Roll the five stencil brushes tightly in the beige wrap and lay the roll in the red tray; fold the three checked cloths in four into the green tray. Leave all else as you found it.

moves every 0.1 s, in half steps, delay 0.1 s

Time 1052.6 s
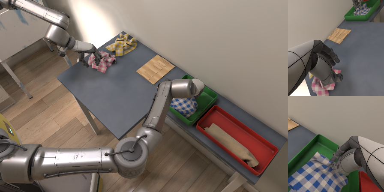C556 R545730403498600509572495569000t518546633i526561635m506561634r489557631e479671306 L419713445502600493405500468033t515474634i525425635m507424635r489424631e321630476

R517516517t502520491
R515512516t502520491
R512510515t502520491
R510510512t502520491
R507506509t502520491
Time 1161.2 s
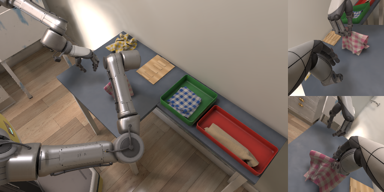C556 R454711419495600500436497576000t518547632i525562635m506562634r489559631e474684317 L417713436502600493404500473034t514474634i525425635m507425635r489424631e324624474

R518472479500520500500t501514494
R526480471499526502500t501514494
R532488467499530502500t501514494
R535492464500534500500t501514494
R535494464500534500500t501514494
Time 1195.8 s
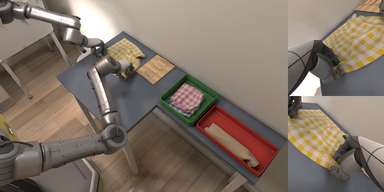C556 R458740446500600502556498583015t517539631i524569633m506572634r489571631e454710337 L420740486502600501422502438014t517460631i524431633m507428633r489429631e322649479

Rt498496502i500501501m500500501r500498500 L497506497t498505501i500498501r500502500
R499508497t498495502i500502501 Lt498505502r500502500
Rt498494502r500499500 Lt499505502i501498501m500500501
Rr500498500 Lt499505502i501498501m500499501
Rm500500501 L498508499i501498501
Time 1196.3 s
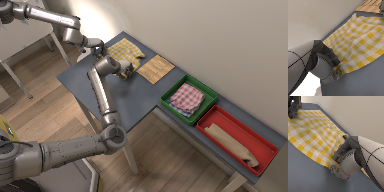C556 R458740446501600503556497583016t517538632i524569634m506571634r489567631e454710337 L420740486502600501422502438018t516463633i525430635m506429634r489432631e322649479

Rt498493502i501502501r500501500 Lt499506502i500498501m500499501r500499500
Rt499492502r500504500 L498508499t499506502i500499501m500500501r500497500
R500508496t499497502m500501501r500501500 Lt499502501m500499501r500499500
Rt499502500i500498500m500499500r500498500 L498508499t500497499i500502499m500501500r500502500
Rt500507499i499495499m500498500 Lt500492498i500505499m500502500
Rt500509497i499494498m500496499 Lt500491497m500503499
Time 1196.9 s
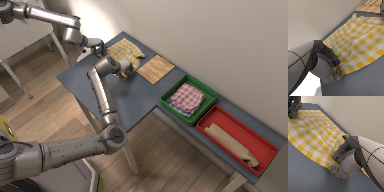C556 R458739445500600503556497583014t517539632i525568635m506570635r489567631e454710337 L420740486502600501422502438015t517461632i525432634m506430634r489432631e323649479

R501508498t500508498i499495499r500498500 L498506499t500492498i499504499r500501500
Rt500506498 Lt500495499i499503499m500502500r500502500
Rt499503500 Lt499497500
R500508496t499503500i500498500m500499501r500499500 L497506497t499498500i500502500
Rt499502499m500498500r500498500 Lt499498500i500502500m500501501r500501500
Rt499503499i500497499m500497500 Lt499498499i500503500r500501500
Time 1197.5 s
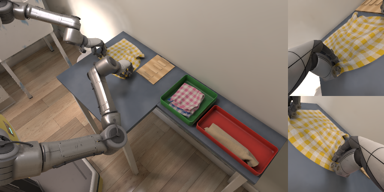C556 R458740446501600503556497583003t518546631i524563634m506566634r489564631e454710337 L420740486502600501422502438003t518454631i524436633m506434634r489435631e322649479

Rt499503499i500497499r500498500 Lt499497499m500502500r500502500
Rt499503499 Lt499497499r500502500
R499510497t499503499 Lt499497499i500503499
Rt499503499 Lt499496499
Rt499503499 Lt499496499
R500508496t499504499 L498508499t499496499
Rt499504499 Lt499496499
Rt499504499m500498500 Lt499496499r500501500
Rt499504499i500497500r500499500 Lt499496499
Rt499504499 Lt499496498m500502500
Rt499504498i500496499m500498500 Lt499496498
R499510497t500505498m500497500r500499500 L499506497t499496498
Rt500505498 Lt499496499
Rt500505498 Lt499496499
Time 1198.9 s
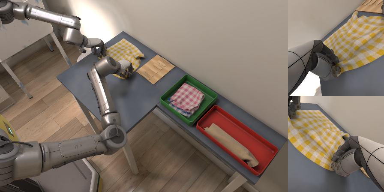C556 R458740446501600503556497583000t518546631i524562634m506563634r489561631e454710337 L420740486502600501422502438001t518454631i524438634m506435634r489438631e323649479

Rt500505498 Lt499496499
Rt500505498 Lt499496498
Rt500508497i499495498 Lt500493497i499505499m500503500
Rt500511496i499493498m500497499 Lt500490496i499507498
R500508496t500512496 L496504499t500489496m500504499
R501506496t500512495 L496502499t500489496
R501504498t500512495i499492497m500497499r500499500 L499500497t500489496i499507498
R499500497t500512495 L499498497t500489496r500501500
R499496497t500512495 L499494497t500489495m500504499
R499492497t500512495 L499488497t500488495i499508497
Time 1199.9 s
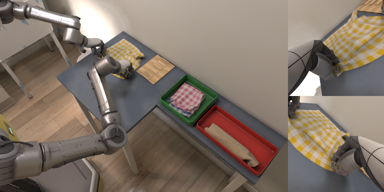C556 R458740446500600503556498583000t518548631i524562634m507561633r489560631e454710337 L420740486502600500422502438000t518453631i524438634m507435634r489438631e322648479

R499486497t500511495i499491497m500498500r500499500 L499484497t500488495m500505499r500501500
R497482497t500511495 L498482495t500488495
R496478494t500511495 L498480493t500488495
R496478494t500512495 L496478492t501488495
R496476494t500512495 L496476492t501488495
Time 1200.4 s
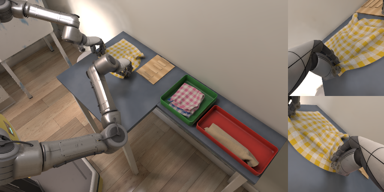C556 R458736445500600502556498583000t518548631i525562634m507560634r489559631e455709337 L420736485502600500422502438000t518453632i524438634m507436635r489439631e321646479

R496476494t500512495 L496476494t501488495
R494478493t500512495m500498499 L496478494t501488495
R495484496t500512495i498490497 L498482495t501488495
R497488497t500512495r500499500 L498486493t501488495
Rt501512495 L500492496t501488495
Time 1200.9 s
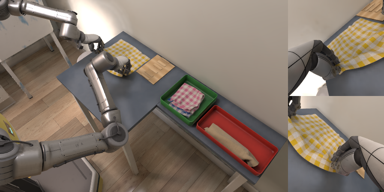C556 R457731445500600503556498583000t518548632i524561635m507560633r489559631e456707338 L419730484502600501422502438000t518453632i524438634m507436635r489439631e319643479

R499496497t501513495 Lt501488495
R499498497t501513495 Lt501488495
Rt501513494m499497499 Lt501488495
Rt501513494i499490496r500499500 Lt501488495
Rt501513494 Lt501488495
Rt501513494 Lt501488495
Rt501513494 Lt501488495
Rt501513494 Lt501488495
Rt501513494 Lt501488495
Rt501513494 Lt501488495
Rt501513494 Lt501488495
R498494495t501513495 L497496497t501488495
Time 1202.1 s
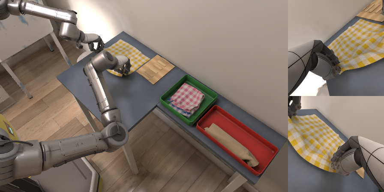C556 R456731444500600502556498583000t518548632i525561635m506559633r489557631e456707338 L419730484502600500422502438000t518453632i524438634m507436635r489439631e319643479

R496490492t501513495 L494490493t501488495
R492480486t501513494 L490480486t501488495
R486472480503500499500t501513494 L486470480t501488495
R483464477t501513494 L483464477t501488495
R482462474t501513494 L482462474t501488495
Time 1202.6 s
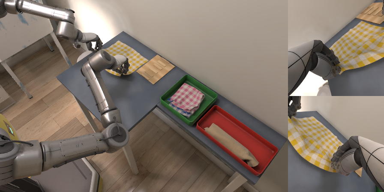C556 R454726441501600504556496583000t518548632i525562635m506559633r489557631e457707336 L416725481502600501422502438000t518453632i524438634m507436635r489439631e316640479

R482460474500498500500t501513494 L480460473t501488495
R480460473t501513494 L480460473t501488495
R483458472t501513494 L483460470500500500500t501488495
R486456469500498500500t501513494e513484494 L487458467t501488495i499509497
R489456466t501513494e517482489 L490456464t501488495
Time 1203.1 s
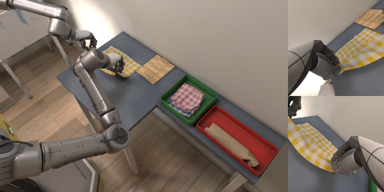C556 R450715435501600504555496584000t518548632i525561635m506559633r489557631e459705335 L412715474503600501422503438000t518453632i524438634m507436635r489439631e311634478

R492456463501498498500t501513494 L491456462t501487495
R493456461501496498500t501513494 L494454459t501487495
R496454460t501513494 L494454459502502501500t501487495r500501500
R496454460500496500500t501513494 L496454458t501487495m499505498
R496454460t501513494 L495456457t501487495
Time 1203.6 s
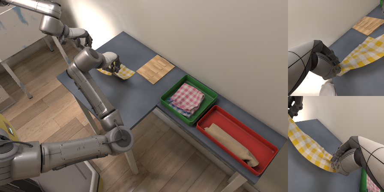C556 R448704425502600505552495585000t518548632i525561635m506559633r489557631e463701331 L410704465503600502421503438000t518453632i524438634m507436635r489440631e310627476

R496456458500498500500t501513494e521474482 L495456457500500500500t501487495e507472492
R496456458500498500500t501513494e531458473 L496456458t501487494
R501458458500496500500t501513494e537446465 L501458458t501487494
R505460457t501513495e537442458 L506460455t501487494
R510464455t501513495e531452456 L511464453t501487495
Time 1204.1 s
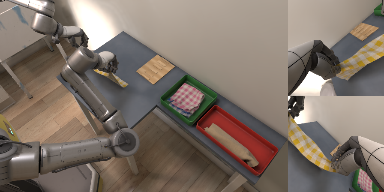C556 R448693415502600506550494586000t518548632i525561635m506559633r489557631e471690323 L410693454503600502421503438000t518453632i524438634m506436635r489440631e312620474

R516466452t501513494 L516466452t501487495
R518468451t501513494e521470455 L518468451t501487495
R518468451t501513494e525456445 L518468451t501487494i499510497
R518468451t501513494e520456446 L517468453t501487494
R518466451t501513494e514468452 L518468451t501487494m500506498r500501500
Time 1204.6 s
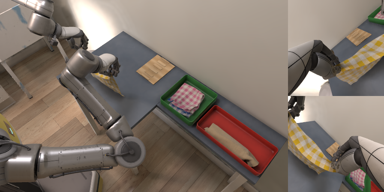C556 R453685403502600506550494586000t518548632i525561635m506559633r489557631e477680310 L414685442503600502421503438000t518453632i524438635m506436635r489440631e320615471

R517468453t501513494e510478457 L518468451t501486494
R517470455t501513494 L517470453t501486494
R518472458t501513494 L518472458t501486494
R517476461t501513494 L517476461t501486494
R516482468t501513494 L514482467t501486494
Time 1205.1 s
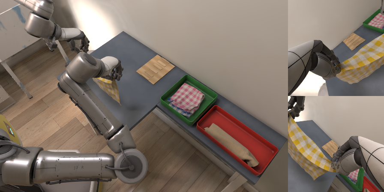C556 R458678391502600506550494586000t518548632i525561635m506559633r489557631e478675298 L420678430503600502421503438000t518453632i524438635m506437635r489441631e330610466

R514488473t501513494 L515488471t501486494
R511492481t501513494 L511492481t501486494
R507494486t501513494 L507494486t501486494
Rt501513494 L503496493t501486494
Rt501513494 L499498497t501486494
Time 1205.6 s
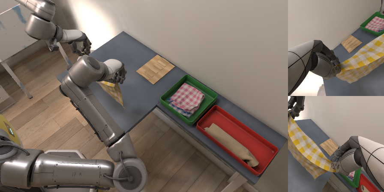C556 R461677387502600506550494586000t518548632i525561635m506559633r489557631e479674292 L423676426503600502421503438000t518453632i524438635m506437635r489441631e335609464

Rt501513494 Lt501486494
Rt501513494 Lt501486494
R498498499t501513495 Lt501486494
Rt501513495 Lt501486494
Rt501513494 Lt501486494
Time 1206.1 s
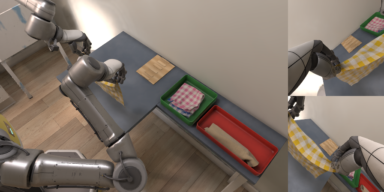C556 R461677387502600505550494586000t518548632i525562635m506559633r489557631e479674292 L423676426503600502421503438000t518453632i524438635m506437635r489441631e335609464

Rt501513494 Lt501486494
Rt501513494 Lt501486494
Rt501513494 Lt501486494
Rt501513494 Lt501486494
Rt501513494 Lt501486494
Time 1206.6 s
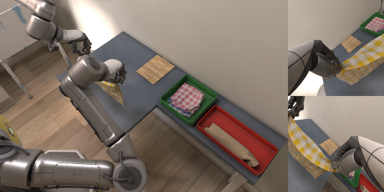C556 R461677387502600505550494586000t518548632i525561635m506559633r489557631e479674292 L423676426503600502421503438000t518453632i524438635m506437635r489441631e335609464

Rt501513494 Lt501486494
Rt501513494 Lt501486494
Rt501513494 Lt501486494
R496498500t501513494 L496498500t501486494
Rt501513494 Lt501486494
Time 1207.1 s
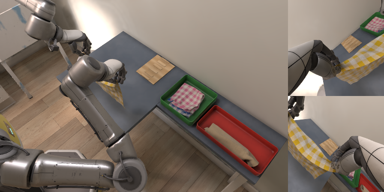C556 R460677387502600505550494586000t518548632i525561635m506559633r489557631e479674293 L422676426503600502421503438000t518453632i524438635m506437635r489441631e334609464

Rt501513494 Lt501486494
Rt501513494 Lt501486494
R496498499t501513494 Lt501486494
Rt501513494 Lt501486494
Rt501513494 Lt501486494
Rt501513494 Lt501486494
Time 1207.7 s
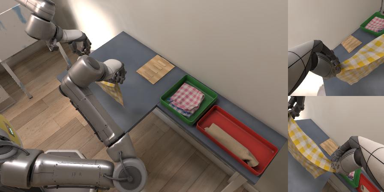C556 R460677387502600505550494586000t518548632i525561635m506559633r489557631e479674293 L422676426503600502421503438000t518453632i524438635m506437635r489441631e334609464

Rt501513494 Lt501486494
Rt501513495 Lt501486494
Rt501513495 L497502501t501486494
R498504499t501513494 L497508501t501486494
R496510499t501513494 L496520499t501486494
R496520499t501513494 L496534499t501486494
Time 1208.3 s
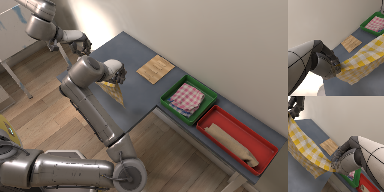C556 R460678387502600505550494586000t518548632i525561635m506559633r489557631e478674292 L422678426503600502421503438000t518453632i524438635m506437635r489441631e335610464

R498526499t501513494 L496544499t501486494e515518506
R499532502t501513494 L499548502t501486494e515520506
R502528505t501513494 L502544505t501486494
R507524509t501513494 L507534509t501486494
R512518513t501513494 L512522513t501486494
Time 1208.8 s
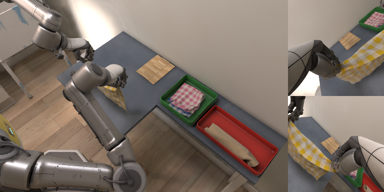C556 R462686388502600505550495586000t518548632i525561635m506559633r489557631e477679291 L424690428503600502421503438000t518453632i524438635m506437635r489441631e338615465

R516512519t501513494 L516514519t501486494
R519510522t501513494 L519510522t501486494
R523510525t501513494 L523510525t501486494
R523512524t501513494 L523512525t501486494
R521516523t501513494 L521518525t501486494
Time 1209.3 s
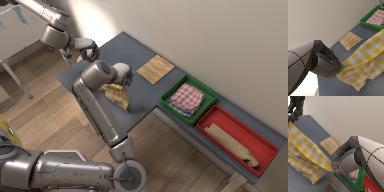C556 R468689394502600505550495586000t518548632i525561635m506559633r489557631e477682293 L430694434502600502421503438000t518453632i524438635m506437635r489441631e340619466

R520524520t501513494 L519524522t501486494
R519530522t501513494 L520530520t501486494
R518532520t501513494 L518532520t501486494
R518534520t501513494 L518534520t501486494
R518534520t501513494 L520534520t501486494
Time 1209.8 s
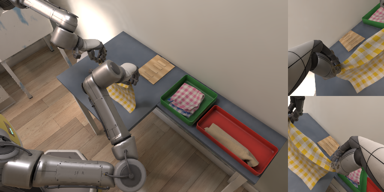C556 R474698399502600505550495586000t518548632i525561635m506559633r489557631e476686295 L436702439502600502421503438000t518453632i524438635m506437635r489441631e343624467

R518534521t501513495 L518534520t501486494
R520534520t501513495 L518534521t501486494
R520534520t501513494 L518534521501500498500t501486494
R518534520t501513494 L518534520t501486494
R518534520t501513494 L520534520t501486494
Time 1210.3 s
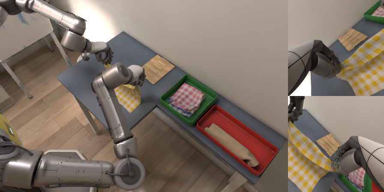C556 R479706404502600505550495586000t518548632i525562635m506559633r489557631e474691298 L441711444503600502421503438000t518453632i524438635m506437635r489441631e347631468

R518534520t501513494 L518534520t501486494
R518530520t501513494 L516532519t501486494
R515528516t501513494 L515526516t501486494
R511520511t501513494 L510520512t501486494
R506512507t501513494 L505512508t501486494
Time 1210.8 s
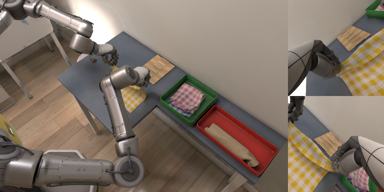C556 R484715409502600505550495586000t518548632i525561635m506559633r489557631e472695300 L446719449503600502421503438000t518453632i524438635m506437635r489441631e350637467

Rt501513494 Lt501486494
R497500501t501513494 Lt501486494
Rt501513494 Lt501486494
Rt501513494 L498498499t501486494
Rt501513494 Lt501486494
Rt501513494 Lt501486494
Rt501513494 Lt501486494
Rt501513494 Lt501486494
R496498499t501513494 Lt501486494
R495500496497502501500t501513494 L495500496497500503500t501486494
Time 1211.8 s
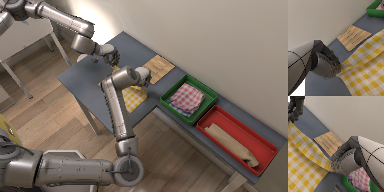C556 R484715409502600505550494586000t518548632i525561635m506559633r489557631e472695300 L446719449503600502421503438000t518453632i524438635m506437635r489441631e350638467

R490502492492504504500t501513495 L492500493493500506500t501486494
R486506486489504507500t501513495 L488502491491500512500t501486494
R483508483486506510500t501513494 L486506491488498515500t501486494
R481512482483508511500t501513494 L485508488487498517500t501486494
R481516482481508510500t501513494 L486512486488500515500t501486494
